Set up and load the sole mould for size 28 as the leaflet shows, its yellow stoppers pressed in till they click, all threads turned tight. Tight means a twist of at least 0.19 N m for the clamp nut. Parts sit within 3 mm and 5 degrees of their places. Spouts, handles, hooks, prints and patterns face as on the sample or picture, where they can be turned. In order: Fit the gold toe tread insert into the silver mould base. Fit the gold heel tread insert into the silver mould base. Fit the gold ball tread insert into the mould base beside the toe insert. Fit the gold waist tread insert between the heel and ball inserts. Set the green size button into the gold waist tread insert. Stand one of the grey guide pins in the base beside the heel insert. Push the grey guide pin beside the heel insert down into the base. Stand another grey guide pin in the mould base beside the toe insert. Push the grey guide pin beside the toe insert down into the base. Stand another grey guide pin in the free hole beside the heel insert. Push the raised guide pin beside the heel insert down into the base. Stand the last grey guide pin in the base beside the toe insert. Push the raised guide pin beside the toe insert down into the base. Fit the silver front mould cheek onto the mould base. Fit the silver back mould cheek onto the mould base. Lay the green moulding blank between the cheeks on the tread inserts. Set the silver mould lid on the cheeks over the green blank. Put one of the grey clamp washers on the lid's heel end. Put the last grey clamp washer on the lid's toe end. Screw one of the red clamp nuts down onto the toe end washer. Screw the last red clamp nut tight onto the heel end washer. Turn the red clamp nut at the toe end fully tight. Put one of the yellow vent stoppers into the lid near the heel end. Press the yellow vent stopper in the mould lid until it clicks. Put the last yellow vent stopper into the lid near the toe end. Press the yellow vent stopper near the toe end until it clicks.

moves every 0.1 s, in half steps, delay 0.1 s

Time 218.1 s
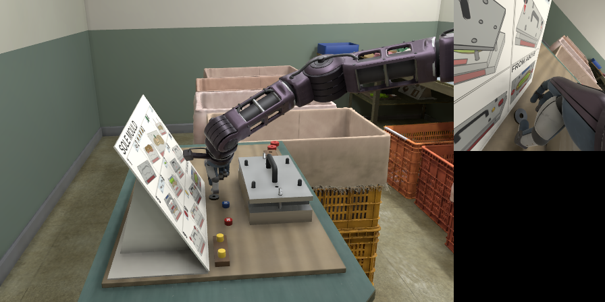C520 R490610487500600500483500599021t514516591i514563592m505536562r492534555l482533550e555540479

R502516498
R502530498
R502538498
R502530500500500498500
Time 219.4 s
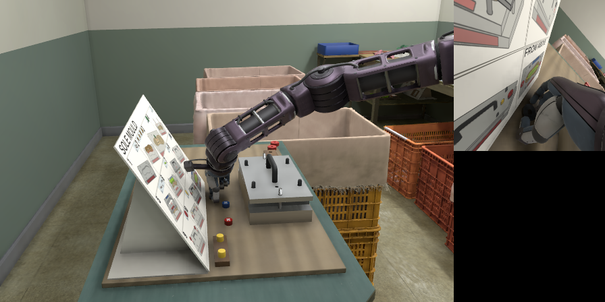C520 R490617487500600500483500599013t514521591i514558591m505536562r492534555l482533550e555545476

Rt500497500i501496501
R502500496t500499500i500499500
Rt500500499i500498499m500500498r500500499l500500499
Rt500503499i500498499r500500498l500500498
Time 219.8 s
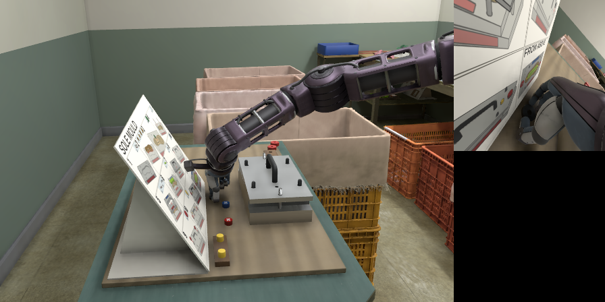C520 R490617487500600500483500599013t514520591i515556591m505536562r492534555l482533550e555545476

Rm500500497
Rr500500498l500500498
Ri500497500m500500498r499500498
hold
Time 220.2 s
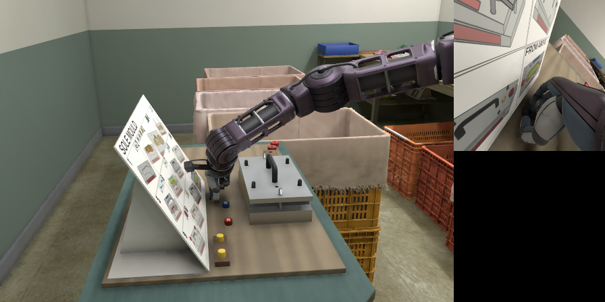C520 R490617487501600500483500599012t514522590i514556591m505536559r492534553l482533547e555545476

R502490498r500501499l500501499
R502472496500498500500m500500499r500501499
R507450487500492502500t501502499i501497499
R516434471500478502500e504428550
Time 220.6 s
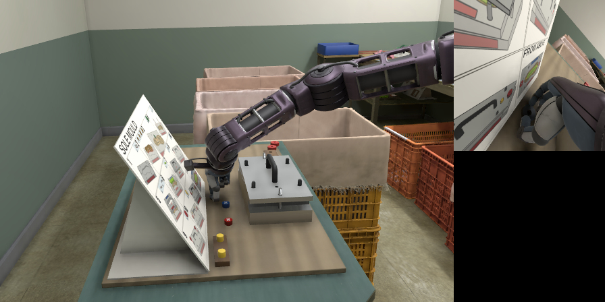C520 R490614487501600500483500598011t514522590i514555591m505536558r492535551l482534546e556542480

R528428458500468502500e508404551
R538430449500460500500e507394541
R549434446500458500500e517402538
R558438449500458500500
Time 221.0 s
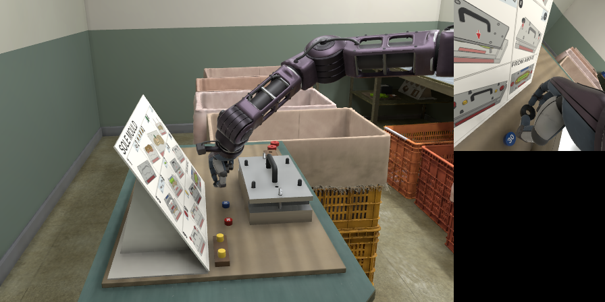C520 R495601479499600500462500592011t515522590i515555591m505536557r492535551l482534546e557523488

R568442449498458500500
R576452450498456500500
R580468450498456500500e531458537
R581486448500456500500
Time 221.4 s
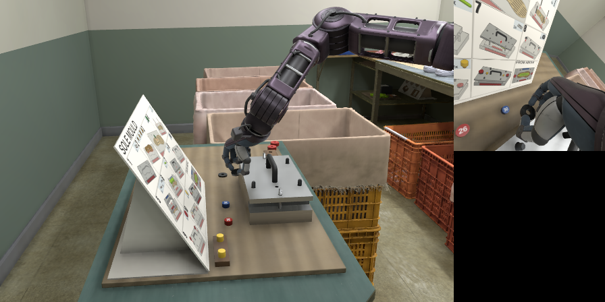C520 R508591470498600499438500578011t515522590i515555591m505536557r492535551l482534546e564513496

R576494450500456500500
R570498452498456500500
R561500461498460500500
R551510468498464500500
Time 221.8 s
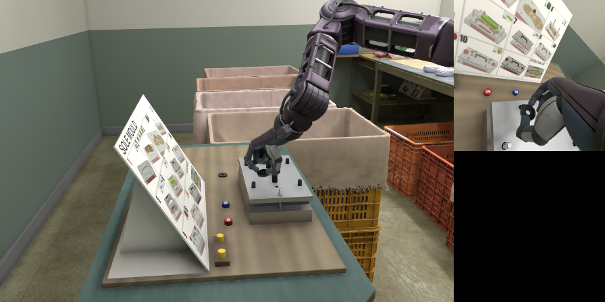C520 R522590461498600498418500557011t515522590i515555591m505536557r492535551l482534546e567511501

R536520477500474500500e505508510
R519528486500486500500e496514500
R507524493
R500514498500498498500
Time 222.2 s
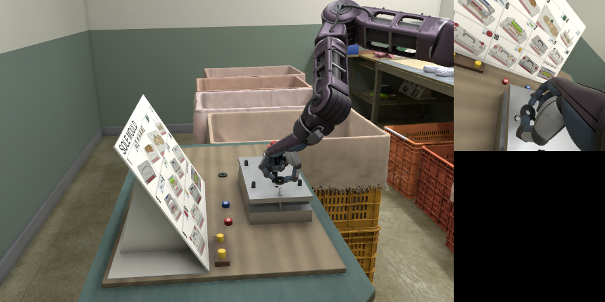C520 R528594457498600498410500544011t515522590i515555591m505536557r492535551l482534546e567513501

hold
hold
hold
R502500498496500504500
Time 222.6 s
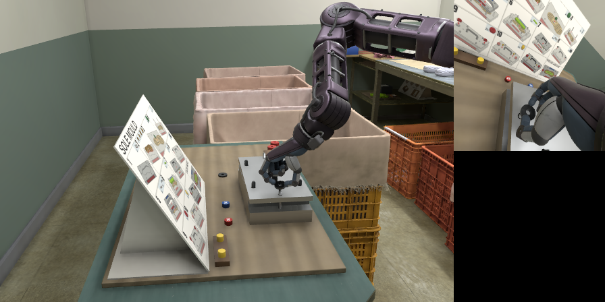C520 R528595457499600498410500544011t515522590i515555591m505536557r492535551l482534546e567513501

R502500498490500505500t499502500i500496499
R504500500483500509500
R504500500479502512500
R504502500477502512500
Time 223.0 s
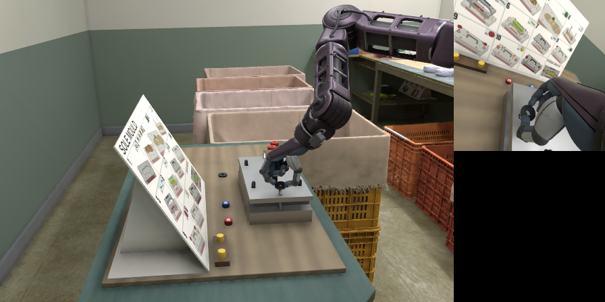C520 R528595457494599488410500544011t514522591i515554592m505536557r492535551l482534546e571516506

R502502500479500512500
R502502498485500509500e530530531
R502500498490500505500
hold
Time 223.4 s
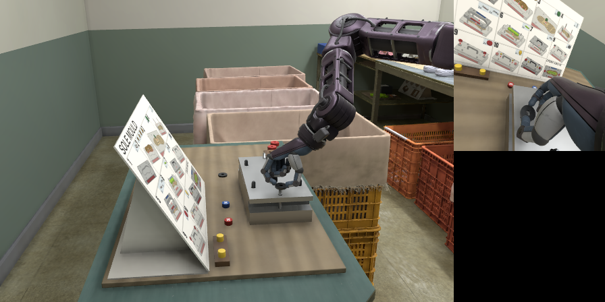C520 R528596457488597477410499544011t514522591i515554592m505536557r492535551l482534546e577521511

R500498498498500502500
hold
hold
hold
R500500498498500498500
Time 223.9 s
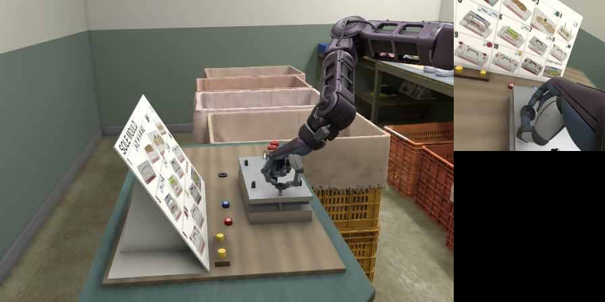C520 R528596457487596476410499544011t514522591i515554592m505536557r492535551l482534546e577522512

R498500498496500496500
R498498498496500496500
R498498498496500498500
R500500498498500498500
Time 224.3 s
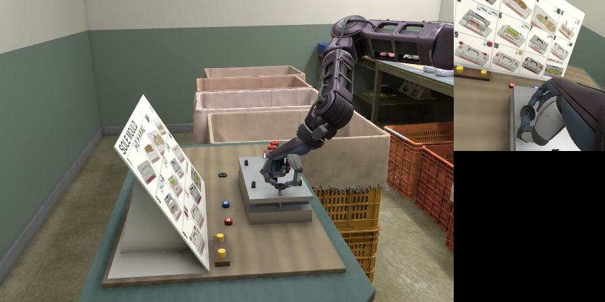C520 R528596457489596474410502544011t514522591i515554592m505536557r492535551l482534546e578521512

hold
hold
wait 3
R500502498
R500506498
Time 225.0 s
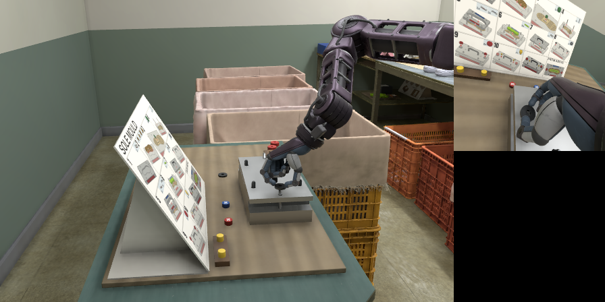C520 R528596457490596474410503544011t514522591i515554592m505536557r492535551l482534546e578521512

R502510498
R502510498
R500510498
R500510498e504518504
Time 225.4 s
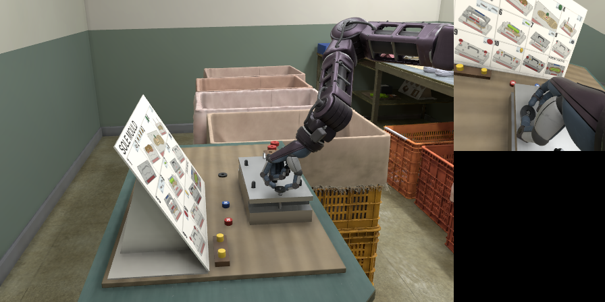C520 R528598457490596474410503544011t514522591i515554592m505536557r492535551l482534546e577523512

R500510498e505520506
R502510498e509524507
R502508498e507518507
hold
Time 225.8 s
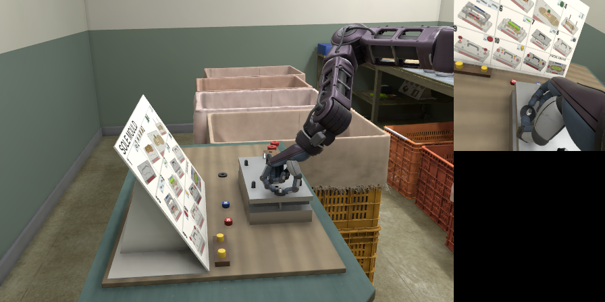C520 R528600457490596474410503544011t514522591i515554592m505536557r492535551l482534546e578527513

hold
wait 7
R498500498
hold
hold
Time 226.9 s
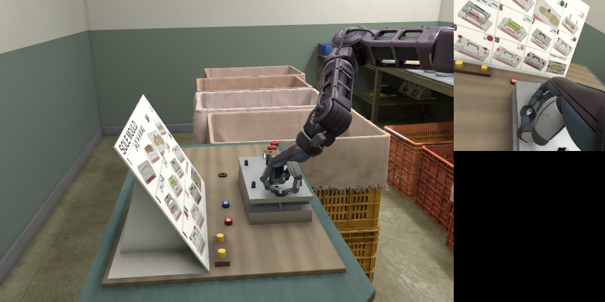C520 R528600457490596474410503544011t514522591i515554592m505536557r492535551l482534546e578527513

hold
Rt500502499i501498499
Rt500501500i500499500
Rt500499500i500501500
Rt499496500i499503500
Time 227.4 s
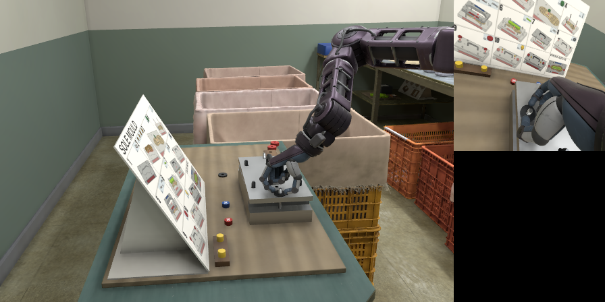C520 R527600457490596474410503544011t514522591i515554592m505536557r492535551l482534546e578527513

Rt499494500i499506500
Rt500496500i499506500m500500502r500500502l500500501
Rm500500504r500499503l501499502
hold
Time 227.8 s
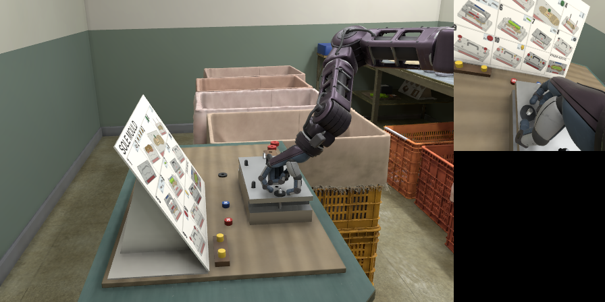C520 R527600457490596474410503544019t514517591i514561592m505536559r492534552l482534547e578527513

Rt500501499m500500503r500499502l501499502
Rr500500502
Rl500500502
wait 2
R500482498t500498500i500502500
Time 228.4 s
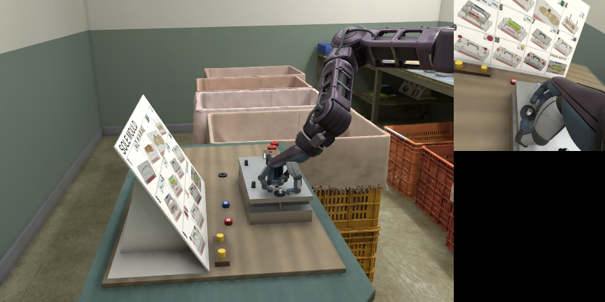C520 R527600457490596474410503544018t514518590i514561592m505536562r492534555l482533550e578527513

R498464498502502500500
R484448499506510498500
R466444501512518495500
R444458517517526491500e461458463
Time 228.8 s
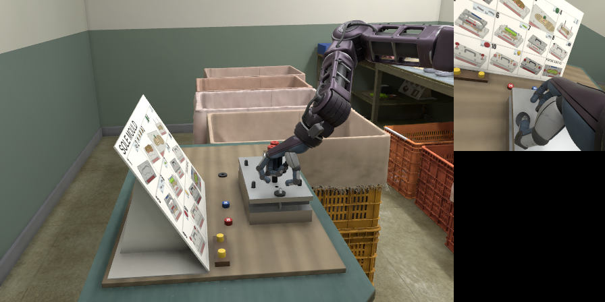C520 R525592457490597478413502549021t514516590i514563592m505536562r492534555l482533550e576522511

R433478539517528491500e468468469
R431504563513522493500e482488480
R433518579510516495500
R437526585508512497500
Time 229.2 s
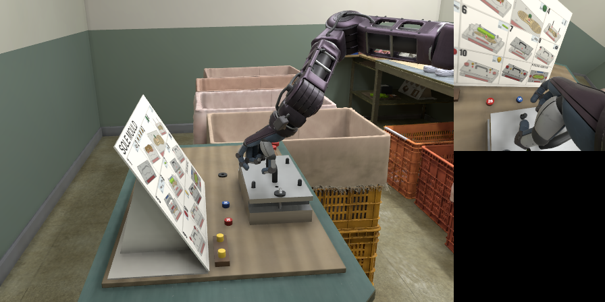C520 R512591468492599488422502562021t514516590i514563592m505536562r492534555l482533550e572518507

R435528587
R431526583502504500500
R429522582e489518491
R427520582
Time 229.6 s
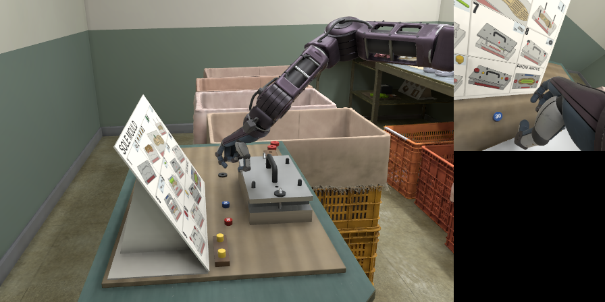C520 R499596485494599490424502565021t514516590i514563592m505536562r492534555l482533550e571522507

R433520585
R450522590504502500500
R472524600506508498500
R502526600508514495500
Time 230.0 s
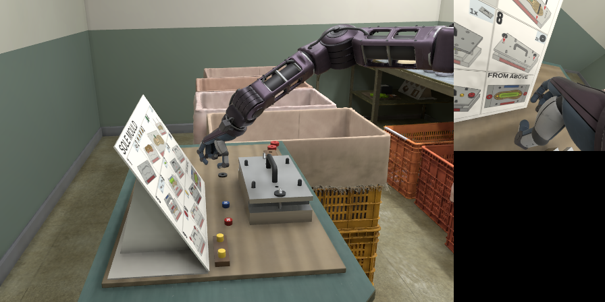C520 R488601503494599491425501567021t514516590i514563592m505536562r492534555l482533550e569527504

R524526596511520493500e507516507
R535530585513520491500
R531534567511518493500
R521534540506512495500
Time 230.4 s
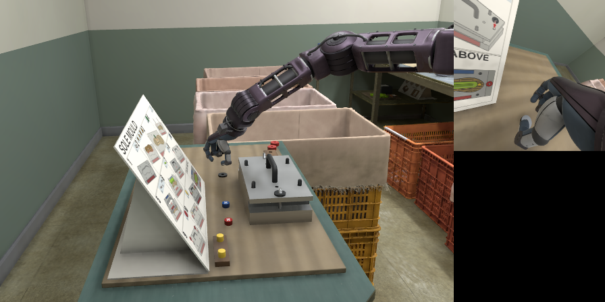C520 R494607520499600498434501575021t514516590i514563592m505536562r492534555l482533550e570531505

R512528519e502530500
R506514504502502500500e504522502
R504506500
hold
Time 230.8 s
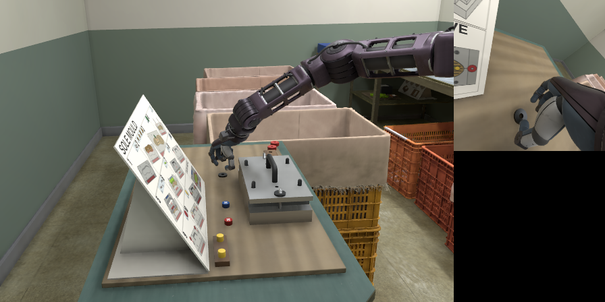C520 R495611523500600500436500577021t514516590i514563592m505536562r492534555l482533550e571535505

hold
hold
R502514498
R502528498
R502534498
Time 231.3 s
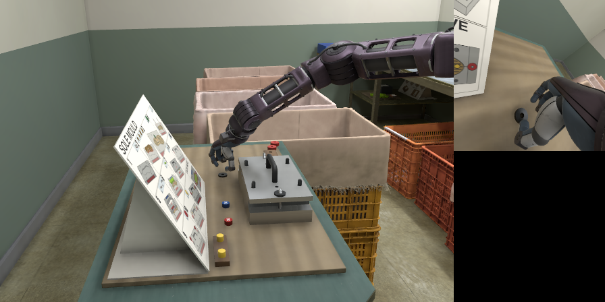C520 R495613523500600500436500577021t514516590i514563592m505536562r492534555l482533550e570537505

R500528498
R500516498502500500500
hold
hold
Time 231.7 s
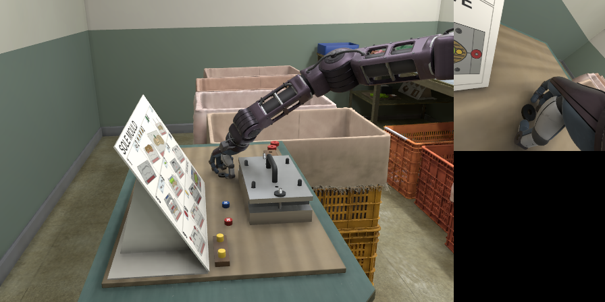C520 R495617523500600500436500577021t514516590i514563591m505536562r492534555l482533550e570540503

Rt500505500i500495500
hold
hold
Ri500495500
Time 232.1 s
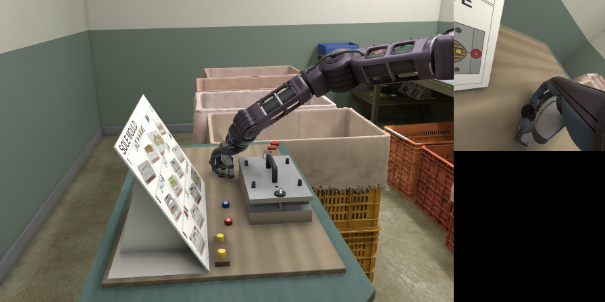C520 R495617523500600500436499577015t514520590i514560591m505536562r492534555l482533550e570540503

Rt500502500
Ri501496500
Rt501502500i501496500
Rt501503500i501496501
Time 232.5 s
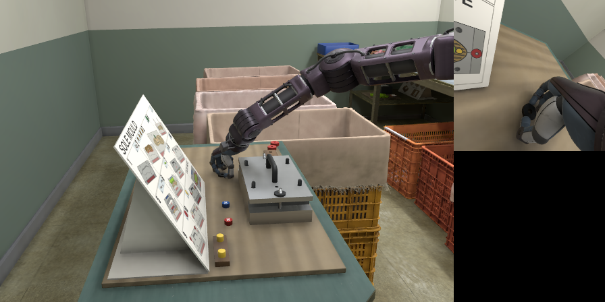C520 R495617523500600500436500577012t514522590i515556591m505536562r492534555l482533550e570540503

Rt500500499i500499500l500500499
Rt500501499i500499499m500500498r500500498l500500498
Rt500502499i500497499
Rm500500497r500500497l500500498
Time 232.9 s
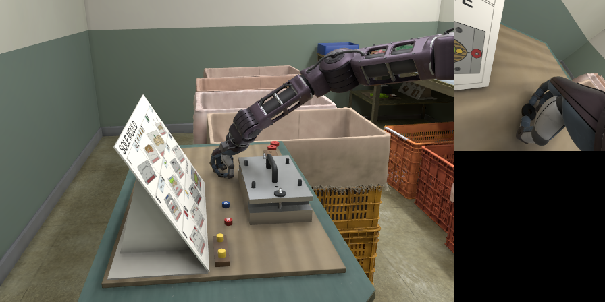C520 R495617523500600500436500577011t514522590i515556591m505536561r492534554l482533549e570540503

Rl500500498
Rm500500498r500500498
Rr500501498
Rl501501499
R502492498
R502476496
